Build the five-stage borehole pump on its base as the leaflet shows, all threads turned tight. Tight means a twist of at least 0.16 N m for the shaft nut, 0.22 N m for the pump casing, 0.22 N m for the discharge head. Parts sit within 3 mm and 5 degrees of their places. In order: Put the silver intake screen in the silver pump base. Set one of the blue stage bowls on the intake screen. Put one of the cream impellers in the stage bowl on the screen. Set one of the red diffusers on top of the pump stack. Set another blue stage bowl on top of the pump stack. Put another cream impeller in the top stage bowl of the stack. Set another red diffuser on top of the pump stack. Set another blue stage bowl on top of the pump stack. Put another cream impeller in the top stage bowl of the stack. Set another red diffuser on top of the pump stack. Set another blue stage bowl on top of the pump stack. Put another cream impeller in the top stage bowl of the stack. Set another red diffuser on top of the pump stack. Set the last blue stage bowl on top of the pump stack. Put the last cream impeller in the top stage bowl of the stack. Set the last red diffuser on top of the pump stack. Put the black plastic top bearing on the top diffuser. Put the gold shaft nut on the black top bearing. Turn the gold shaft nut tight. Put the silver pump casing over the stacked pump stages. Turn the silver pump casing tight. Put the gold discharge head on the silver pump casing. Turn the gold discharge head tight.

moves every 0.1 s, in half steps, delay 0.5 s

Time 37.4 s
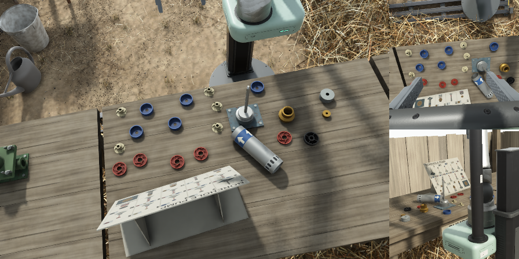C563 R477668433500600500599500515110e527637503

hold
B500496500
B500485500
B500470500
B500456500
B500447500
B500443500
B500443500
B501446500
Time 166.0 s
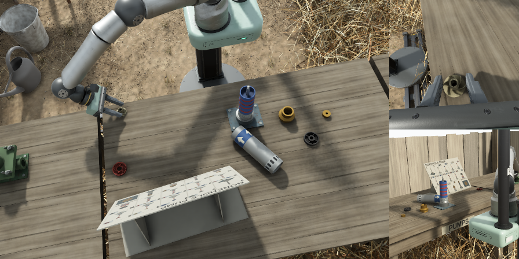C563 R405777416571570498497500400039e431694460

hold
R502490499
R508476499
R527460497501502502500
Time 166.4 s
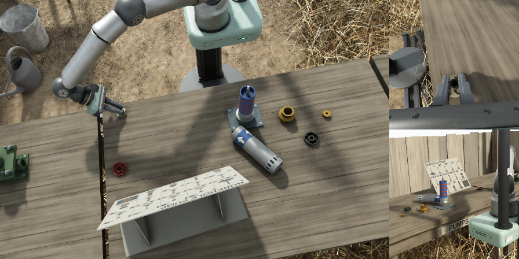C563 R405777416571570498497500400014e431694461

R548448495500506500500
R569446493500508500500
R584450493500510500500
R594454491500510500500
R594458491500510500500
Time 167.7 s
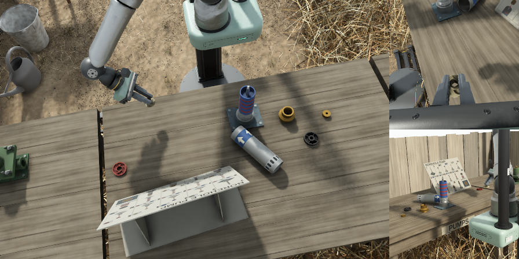C563 R444753412569571486481500402014e459656469

R591454490500506500500
R592458487500506500500
R595462488499504498500
R596464490499504498500
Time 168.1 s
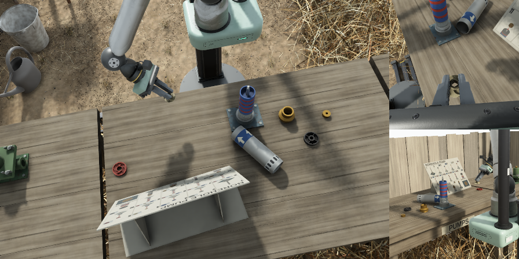C563 R464742409568571482474500403014e472646477

R596468490500504500500
R598468490500504500500
R598472490500506500500
R598472491
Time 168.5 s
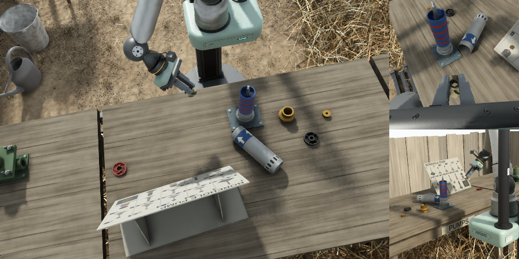C563 R484733406567571479470500405014e483640485

R590478493500504500500
R577484492500504500500
R556490494
R533498497
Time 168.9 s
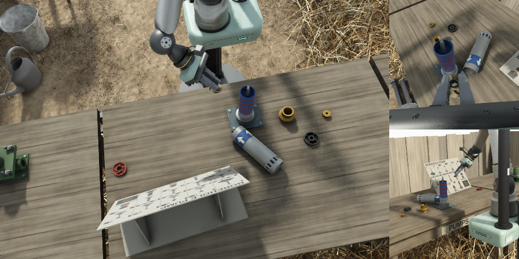C563 R505726404567571477467500406014e491636492

R514500498
R504500500499500498500
hold
hold
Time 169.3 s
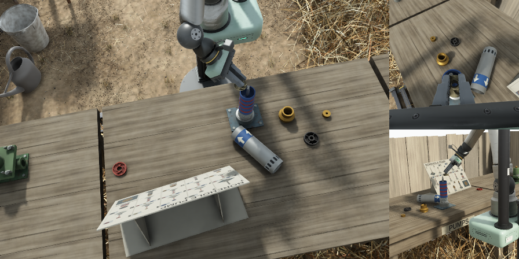C563 R524721402566571475464500407014e495635496

R497508499
R497518499
R500522500
R500522500
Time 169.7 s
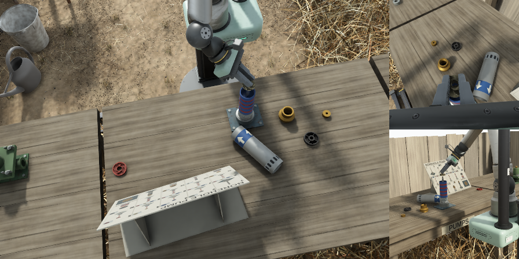C563 R527721402566571474464500407014e495635496

R500524500
R500526500
R500532500
R498538501
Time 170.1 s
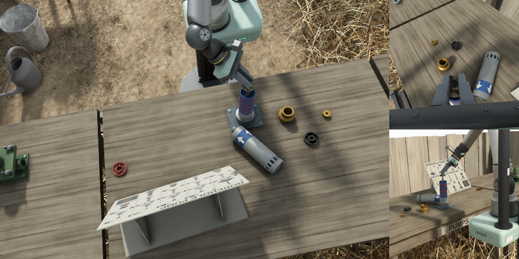C563 R527724402566570474464500407014e495636494

R500536500
R500536500
R500536500
R500534500
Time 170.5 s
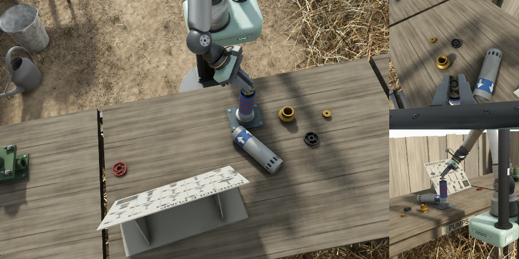C563 R527729402566570474464500407014e494636491

hold
R500520500
hold
hold
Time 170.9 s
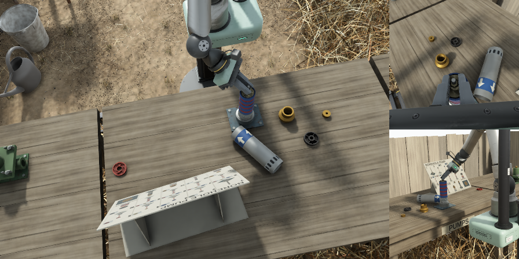C563 R527733402567569474464499407014e494637488

R500514500
R500510500
R500506500
R500504500502500504510
R500504500502500504507
R498498501
R494488500
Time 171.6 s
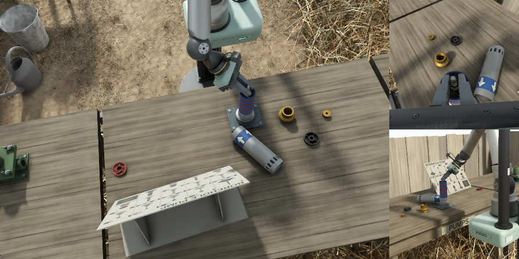C563 R527735402567569474464500407014e493638488

R487476501500502500540
R471460499500502500540
R452450494500504500540
R430462484500508500513
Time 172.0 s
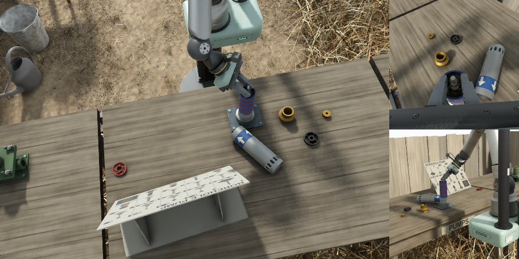C563 R527735402566571474464500407021e494637488

R412482472500510500500
R404504462500512500500
R402518458500514500500
R404526458500514500500
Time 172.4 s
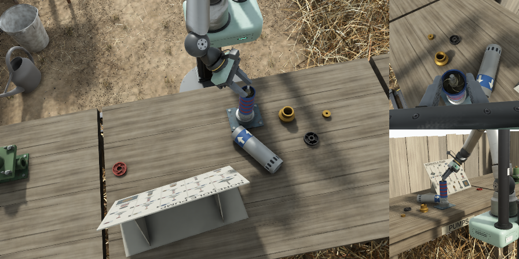C563 R522728402565571473463500407061e493636493

R404532458500514500500
R404534458500514500500e457528453
R406534457500514500500
R406536457500514500500
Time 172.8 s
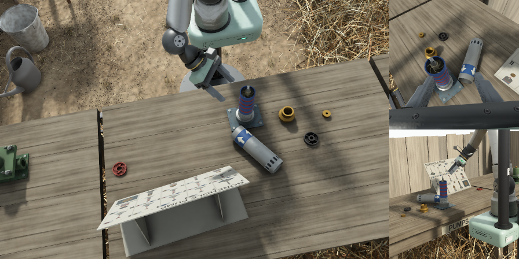C563 R503726395563571468455500411069e488638487

R408538456500514500500
R407538459498514501500
R407538459498514501500
R407540459500514500500
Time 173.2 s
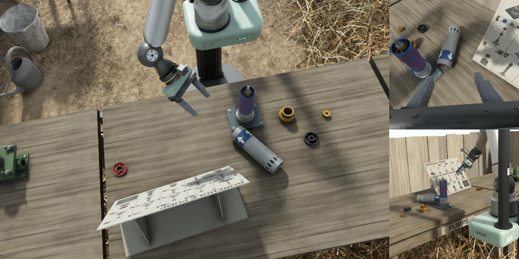C563 R482733386560571462446500416069e479644476

R408542456500514500500
R409542458498514501500
R408542461498514501500
R408544461500514500500
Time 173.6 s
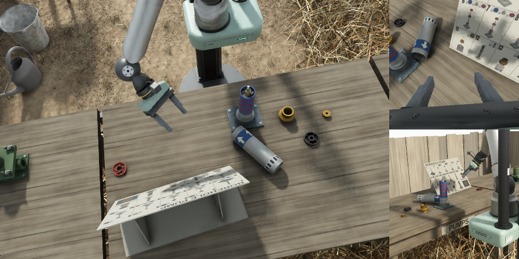C563 R461741377555571456438500422069e470653466

R409546458500514500500
R411548459500514500500
R415550462498514501500
R424552464498512501500
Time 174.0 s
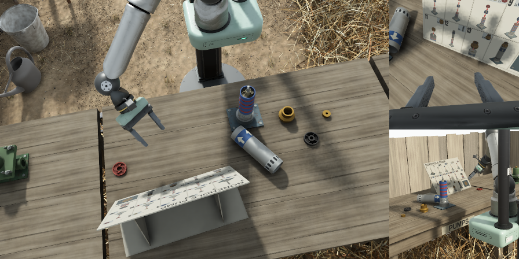C563 R441750368551571451430500428069e459666458

R437550470498510501500
R460542482
R481530491500504500500
R494514496
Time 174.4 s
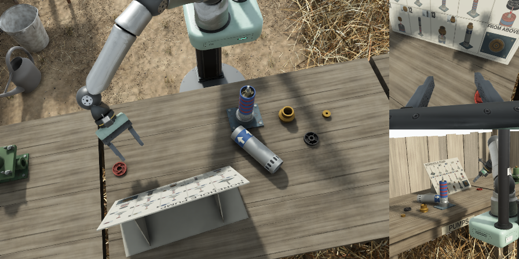C563 R421760359546571446423501436069e448684451

hold
hold
hold
R500518500
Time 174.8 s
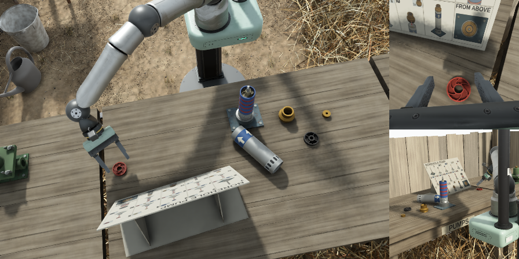C563 R409770354543570443420500440069e443697448

R499536498
R499538498
R500528500
R501514502
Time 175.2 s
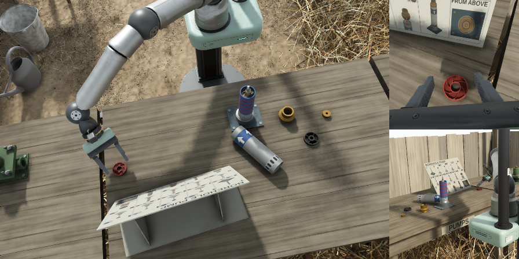C563 R409771354542571443419500441069e442697448

hold
R500500500
hold
R500500500501500502464
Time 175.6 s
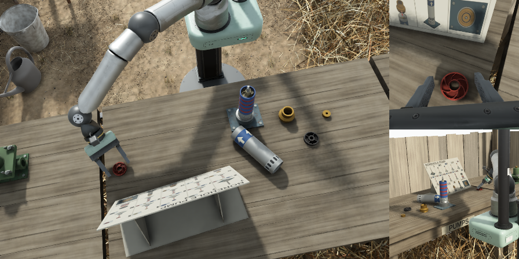C563 R409778354542571443419500441069e441701447

hold
R500500500500500500500
hold
R500498500
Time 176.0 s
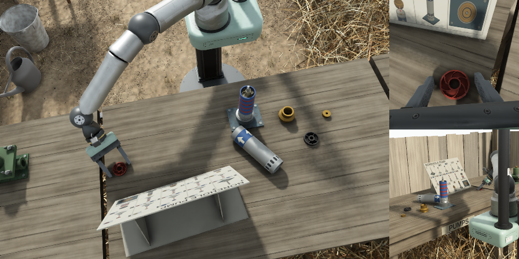C563 R409779354542570443419500441069e441702447

R503490501
R508476503
R526458511500498500500
R547448519500496500500
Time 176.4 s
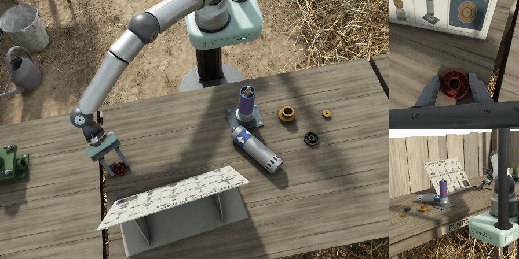C563 R409779354542571443419500441050e441701447

R569444525500494500500
R583450532500490500500
R589454536500490500500
R592456538502490499500
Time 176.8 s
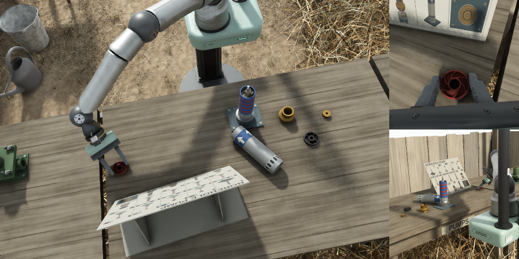C563 R410775354542571443419500441050e443695448

R592456538502490499500
R591456536502488499500
R587452537500486500500
R586448535500486500500
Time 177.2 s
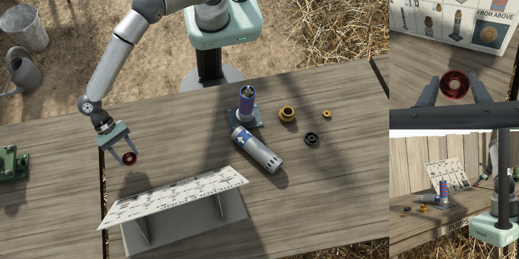C563 R426764360544571445423499437050e453676453

R585444536502486499500
R586444535502484499500
R586448535500484500500
R587452537500484500500
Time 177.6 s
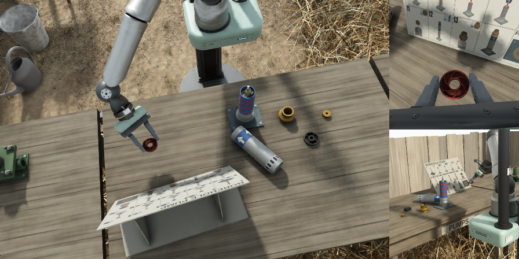C563 R446754368549571449428500431050e463661461

R590456538502484499500
R592462538502484499500
R594466539499484498500
R594468539499486498500
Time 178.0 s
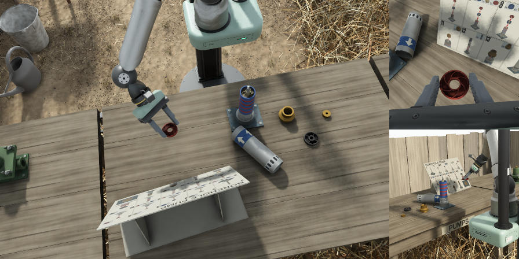C563 R465742376554571455436500423050e473650470

R594472539500486500500
R597474540500486500500
R597476540500486500500
R594476539502486499500
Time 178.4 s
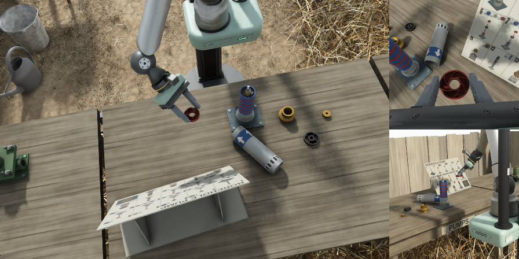C563 R485733385559571461445500416050e482643479

R586482535502488499500
R577488533500490500500
R555494523500492500500
R531498513
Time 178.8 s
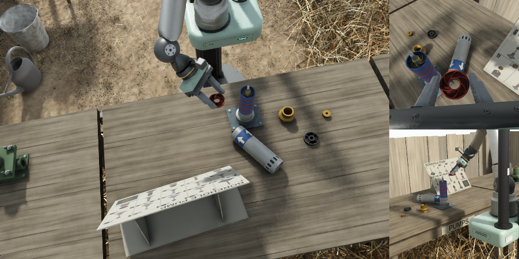C563 R506727393563571467454499411050e490638488

R513500505500498500500
hold
R500502500
hold
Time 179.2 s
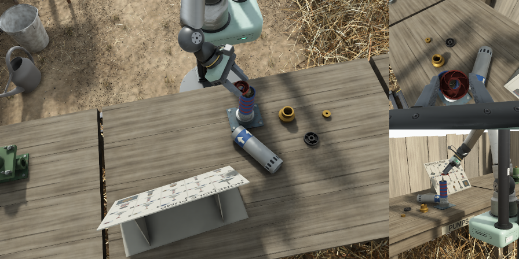C563 R524723401565571473462500407050e494635494

hold
hold
R500508500
R500518500
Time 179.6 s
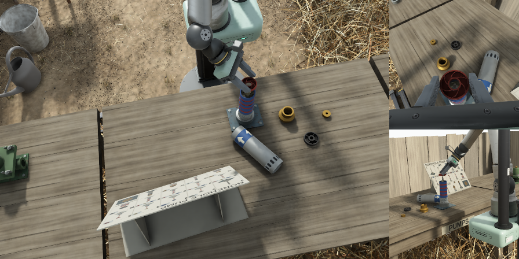C563 R527723402565571474463500407050e494635495

R500522500
R500524500
R500524500
R500522500
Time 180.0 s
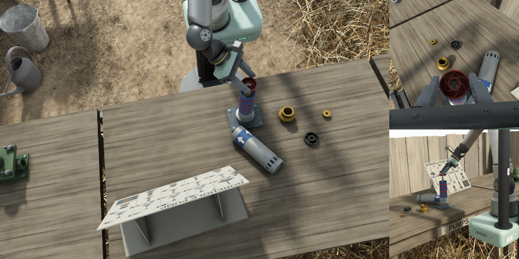C563 R527724402565571474463500407050e494635494

R500518500
R500514500
R500512500
R500512500
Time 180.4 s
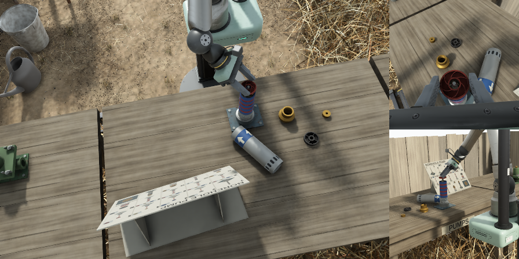C563 R527729402565571474463500407050e494636492

R500508500
hold
hold
R500502500500500500519
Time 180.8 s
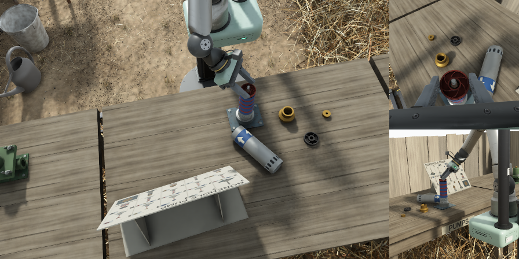C563 R527733402565571474463500407050e493637490

hold
hold
hold
R494498502
R484494504
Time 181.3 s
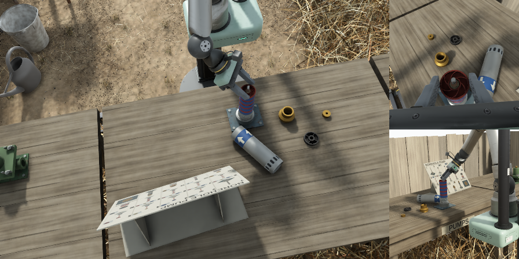C563 R527733402566571474463500407050e493637489

R477486507
R474476506502500504500
R492468497503498507500
R521464483504498509500
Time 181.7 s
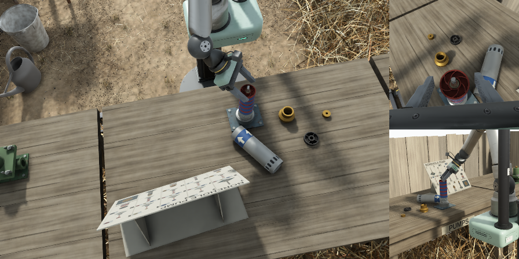C563 R526733402566571474463500407069e493637489

R550472468505498511500
R571486462505498513500
R583508459505500513500
R584532463503500512500
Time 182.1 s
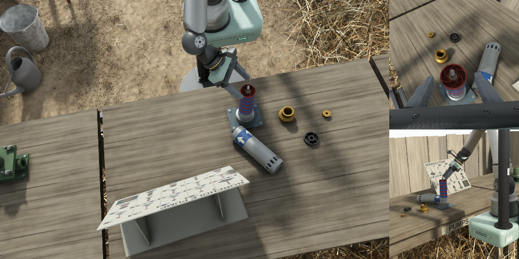C563 R522729403564573475464500407069e493636493

R578554469502500510500
R572570474503500507500
R567576478502500506500
R563576480502500504500
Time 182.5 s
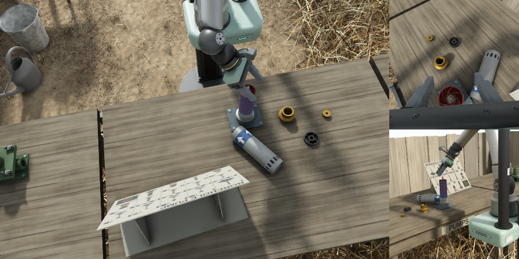C563 R536726395557579479465500406069e497637488

R564576477500500504500
R565576475500500504500
R569572473502500504500
R570568471502500504500
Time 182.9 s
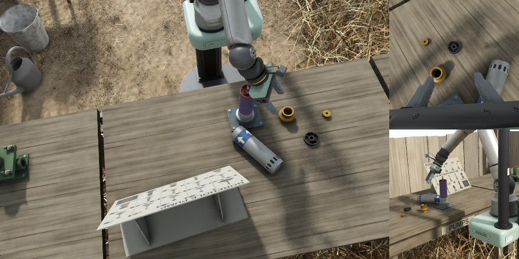C563 R552740389552583481465500406069e503643475

R568564471500500504500
R561560474500500504500
R544548481
R526534489
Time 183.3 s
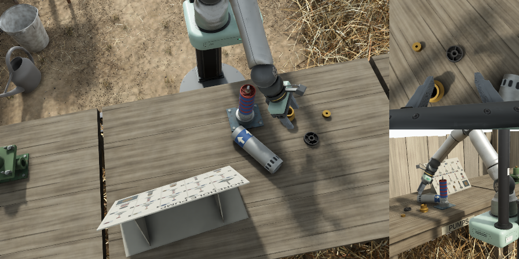C563 R567756383549585482465500406069e512653462

R510518494500500500500
hold
R500502500
hold
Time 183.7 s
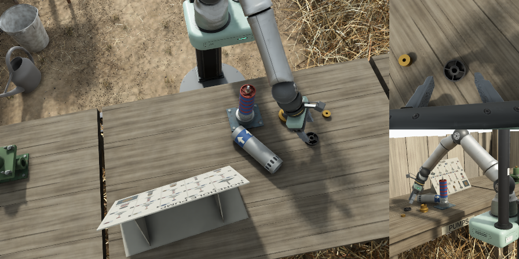C563 R580769378547587483466500406069e522663453

hold
hold
hold
hold
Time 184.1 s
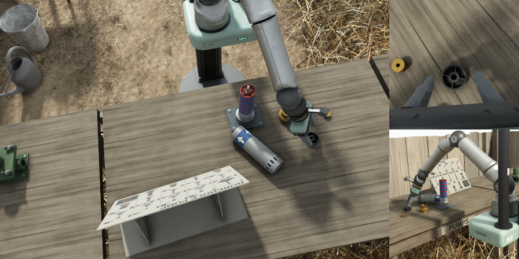C563 R582772377547587483466500406069e523665452

hold
R506512500
R514524496
R517528495
R516524496
R508522499
R502516499
hold
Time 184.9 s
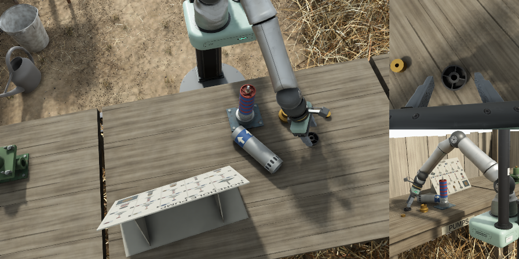C563 R583775377547587483466500406069e524667450

hold
R500500500
hold
R500500500500500500464
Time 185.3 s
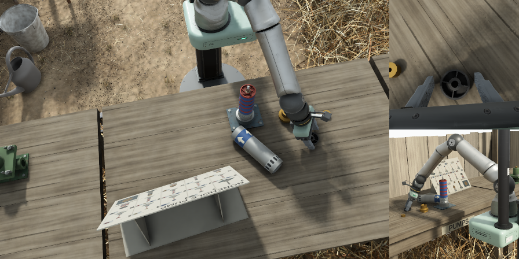C563 R585779376547587483466500406069e525670448

hold
hold
hold
R500498500
R498488501
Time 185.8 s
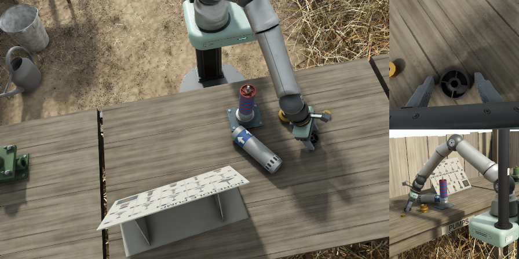C563 R585779376547587483466500406049e525671448

R494476502
R480460509
R461444516
R441438525
R431440531
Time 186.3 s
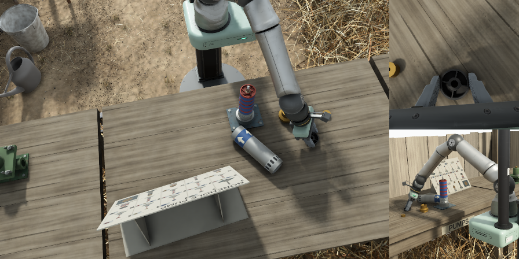C563 R585778376547587483466500406049e525670449

R427440533
R429434532500502500500
R440424527
R451416523
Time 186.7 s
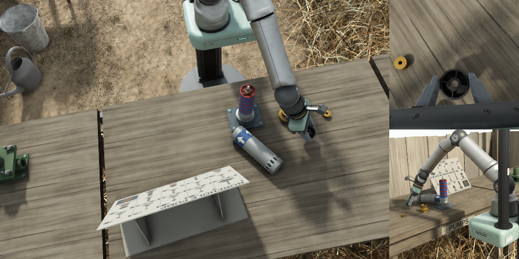C563 R577767380547587483466500406049e520661455

R456410519
R456410519
R448418522
R437428526500502500500
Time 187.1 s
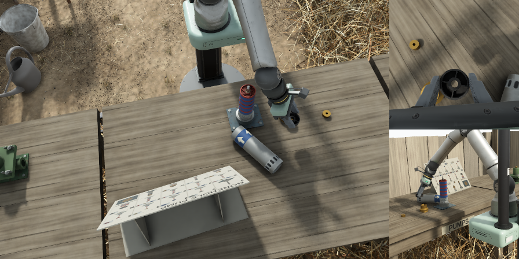C563 R562752387547586482464500407049e510649467

R426442531
R418460537
R419476534
R430488529
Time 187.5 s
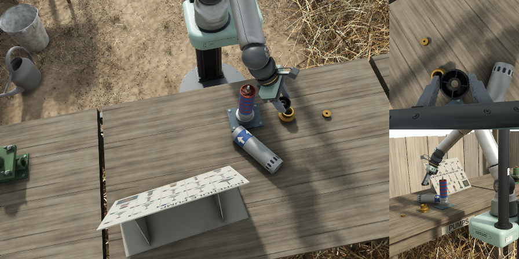C563 R551733391547586482465500406049e506641480

R450498521
R470504512
R487506505
R496502502
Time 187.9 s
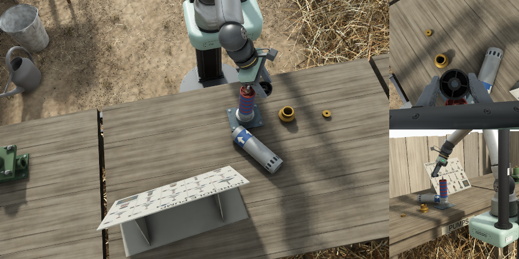C563 R534724399547586481464499407049e500636492

hold
hold
R500508500
R500516500
